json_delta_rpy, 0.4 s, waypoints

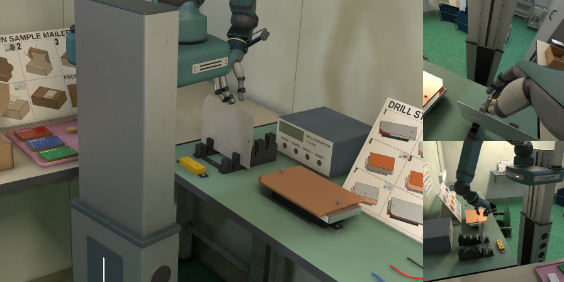R 383 98 218, 0 -45 -89, -98 18 -9, 17, tips 15 31 125, 22 62 126, 4 63 125. Base. Camera -1028 -1142 849, 67 63 -38, 70 -72 5

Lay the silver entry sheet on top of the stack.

{"arm": {"position": {"x": 32.2, "y": 52.1, "z": -10.6}, "rotation": {"roll": -4.4, "pitch": 8.2, "yaw": 4.3}, "thumb": {"thumb_x": 0.2, "thumb_y": 0.0, "thumb_z": 0.0}}}
